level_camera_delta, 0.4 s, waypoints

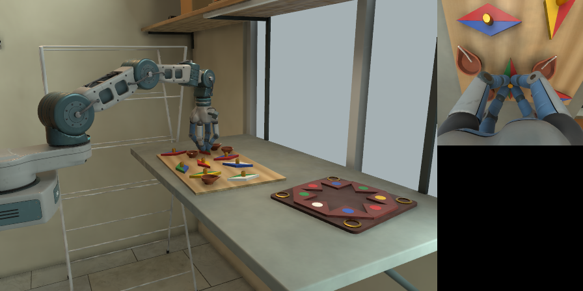R -61 328 1359, 0 100 0, -96 0 28, 10, tips 0 -14 157, 15 0 157, 0 15 158, -14 0 158. Base. Camera 368, 0 23 97, 100 2 0

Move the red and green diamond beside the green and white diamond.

R516468469500520499490t500504498i493500496m500492496r508500496 B500500500
